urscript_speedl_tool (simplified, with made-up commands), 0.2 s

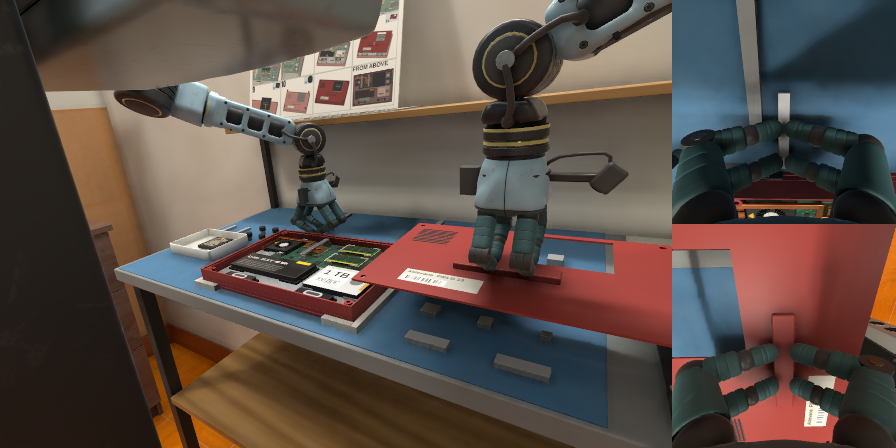R 174 196 368, 0 100 0, -57 0 -82, 9, tips 19 -13 108, 19 13 109, -19 13 109, -19 -13 109. L -65 270 778, 0 100 0, 83 0 -56, 1, tips 19 8 108, 19 -9 108, -19 -9 108, -19 8 108. Base. Camera 1073, -3 30 95, 99 11 0

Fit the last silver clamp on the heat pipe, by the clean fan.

right: speedl(in_tool([0.000, 0.000, 0.000, 0.00, 0.00, 0.00]), a=5)
right: rq_move(255)
right: set_thumb([0.000, 0.000, 0.000])
right: set_index([0.000, 0.000, 0.000])
right: set_middle([0.000, 0.000, 0.000])
right: set_ring([0.000, 0.000, 0.000])
left: speedl(in_tool([0.001, -0.003, -0.034, 0.00, 0.00, 0.00]), a=5)
left: rq_move(255)
left: set_thumb([0.000, 0.000, 0.000])
left: set_index([0.000, 0.000, 0.000])
left: set_middle([0.000, 0.000, 0.000])
left: set_ring([0.000, 0.000, 0.000])
set_base([0.000, 0.000, 0.00])
